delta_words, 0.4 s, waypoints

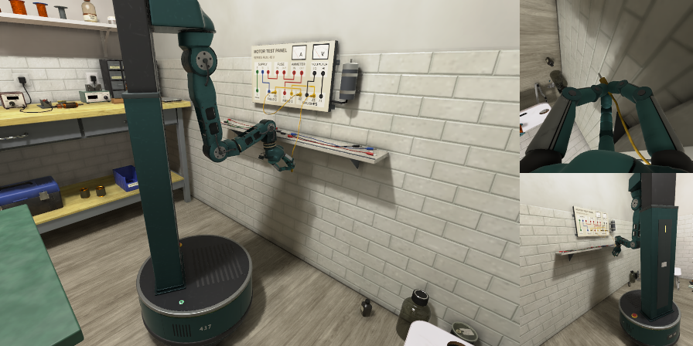R 152 459 1236, 69 67 27, 58 -73 35, 3, tips 0 -5 150, 9 5 152, -11 7 152. Base. Camera 1133, 0 37 93, 100 -1 0

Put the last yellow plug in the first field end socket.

R left 48 up 83 away 16 tipaway 16 cw 22 tipright 9 close 3t500501499i493496496m507496496
